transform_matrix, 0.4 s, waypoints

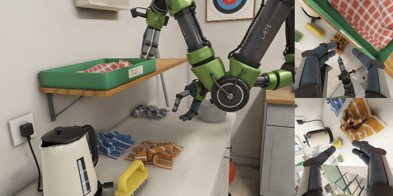R 433 102 171, 46 59 -67, -38 -55 -74, 40, tips 0 -29 146, 12 28 146, -12 28 146. L 514 217 421, 38 -1 -92, 55 -80 24, 40, tips 0 29 145, 12 -28 146, -12 -28 146. Base. Camera 136 955 482, 44 -86 -26, -89 -44 -5
right matrix: 0.806 -0.377 0.456 0.433 -0.591 -0.550 0.590 0.102 0.028 -0.745 -0.667 0.171; gripper: 0.040; thumb: 0.000 -0.029 0.146; index: 0.012 0.028 0.146; middle: -0.012 0.028 0.146
left matrix: 0.741 0.550 0.385 0.514 0.600 -0.800 -0.010 0.217 0.302 0.238 -0.923 0.421; gripper: 0.040; thumb: 0.000 0.029 0.145; index: 0.012 -0.028 0.146; middle: -0.012 -0.028 0.146
base: 0.000 0.000 0.000

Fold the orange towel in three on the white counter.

right matrix: 0.432 -0.667 0.608 0.466 -0.899 -0.266 0.347 0.045 -0.070 -0.696 -0.714 0.121
left matrix: 0.554 0.799 0.234 0.472 0.821 -0.571 0.003 0.247 0.136 0.191 -0.972 0.316; thumb: 0.000 0.030 0.145
